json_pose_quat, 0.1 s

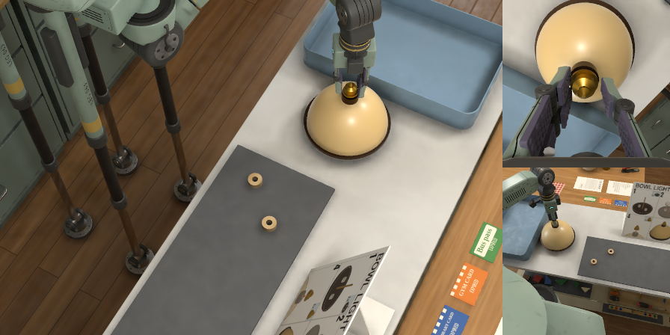R 660 108 988, 0 0 -100, -87 -50 0, 34. Camera 1048 -917 2452, -28 44 -86, 87 49 -4
{"arm": {"position": [0.660, 0.108, 0.988], "rotation": [0.000, -0.866, 0.499, 0.002], "gripper": 0.034}}

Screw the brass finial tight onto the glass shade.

{"arm": {"position": [0.660, 0.109, 0.988], "rotation": [0.000, -0.864, 0.503, 0.002], "gripper": 0.016}}
